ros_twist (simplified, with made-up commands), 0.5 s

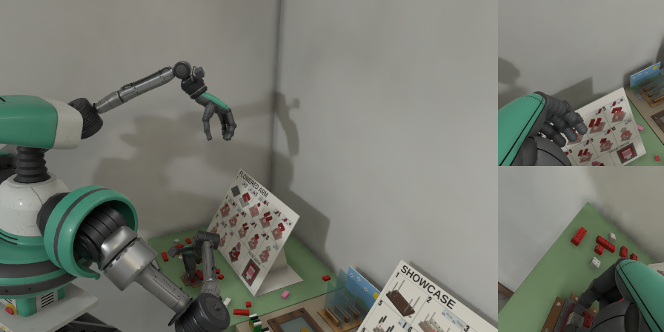R 419 -144 29, 2 4 -100, 50 87 4, 4, tips 16 33 125, 16 59 126, 7 45 62, -10 43 56, -22 41 51. L 509 -198 500, -27 -22 -94, -82 57 10, 45, tips 15 -17 124, 21 -77 125, 4 -77 125, -13 -77 122, -28 -80 109. Base. Camera -427 -862 878, 79 47 -38, 52 -85 3

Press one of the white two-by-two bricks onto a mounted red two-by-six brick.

right_twist: {linear: {x: 0.000, y: 0.002, z: 0.000}, angular: {x: 0.00, y: 0.00, z: 0.00}}
right_gripper: {position: 0.000}
right_thumb: {thumb_x: 0.000, thumb_y: -0.014, thumb_z: 0.005}
right_index: {index_x: -0.003, index_y: 0.012, index_z: 0.004}
right_middle: {middle_x: 0.000, middle_y: 0.000, middle_z: 0.000}
right_ring: {ring_x: 0.000, ring_y: 0.000, ring_z: 0.000}
right_little: {little_x: 0.000, little_y: 0.000, little_z: 0.000}
left_twist: {linear: {x: 0.000, y: 0.000, z: 0.000}, angular: {x: 0.00, y: 0.00, z: 0.00}}
left_gripper: {position: 0.045}
left_thumb: {thumb_x: 0.000, thumb_y: 0.000, thumb_z: 0.000}
left_index: {index_x: 0.000, index_y: 0.000, index_z: 0.000}
left_middle: {middle_x: 0.000, middle_y: 0.000, middle_z: 0.000}
left_ring: {ring_x: 0.000, ring_y: 0.000, ring_z: 0.000}
left_little: {little_x: 0.000, little_y: 0.000, little_z: 0.000}
cmd_vel: {linear: {x: 0.000, y: 0.000}, angular: {z: 0.000}}
